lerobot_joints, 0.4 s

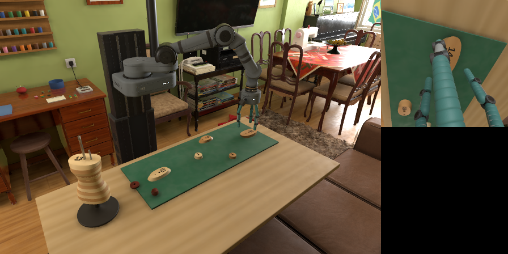R joints -46 -7 64 83 -14 37 -100, 438 454 864, 4 -1 -100, 54 84 1, 87. Torso joints 866. Base. Camera 1224 -502 1526, -71 51 -49, 58 81 -1
{"j1.pos": -46.3, "j2.pos": -7.1, "j3.pos": 64.3, "j4.pos": 83.0, "j5.pos": -14.2, "j6.pos": 37.0, "j7.pos": -99.6, "grip.pos": 68, "t1.pos": 865.9, "forward.pos": 0.0, "left.pos": 0.0, "turn_left.pos": 0.0}

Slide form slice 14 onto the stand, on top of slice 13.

{"j1.pos": -46.3, "j2.pos": -7.2, "j3.pos": 66.9, "j4.pos": 81.7, "j5.pos": -13.7, "j6.pos": 34.8, "j7.pos": -99.0, "grip.pos": 68, "t1.pos": 865.9, "forward.pos": 0.0, "left.pos": -0.2, "turn_left.pos": 0.0}
